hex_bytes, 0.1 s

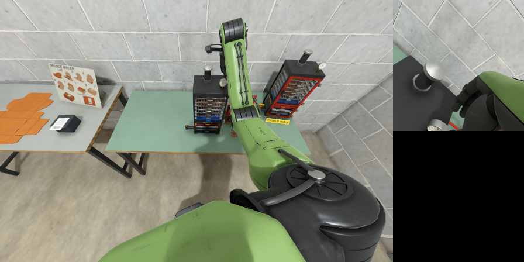R 139 361 606, 18 98 -1, 2 0 100, 29, tips 15 25 125, 24 68 125, 6 68 125, -10 40 66. Base. Head -22 55. Camera 1587, 0 82 57, 100 0 0

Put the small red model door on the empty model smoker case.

81881E7EE7A88017F4B43800800800800800800800800800800800800800800800800800
